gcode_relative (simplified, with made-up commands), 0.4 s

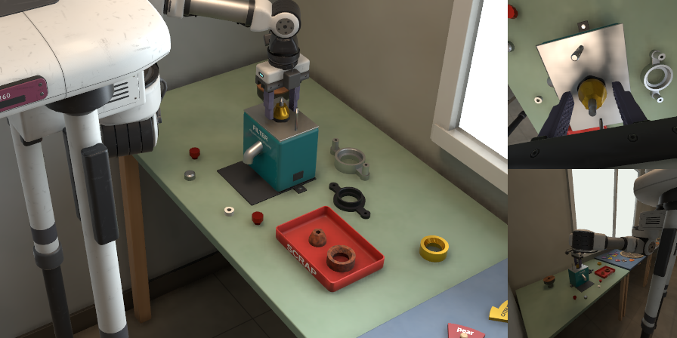R 688 156 174, 0 0 -100, 100 -1 0, 54. Base. Camera -245 -1120 1212, 44 66 -61, 83 -55 2

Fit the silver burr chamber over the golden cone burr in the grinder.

G91 G1 X2.3 Y-1.1 Z48.9
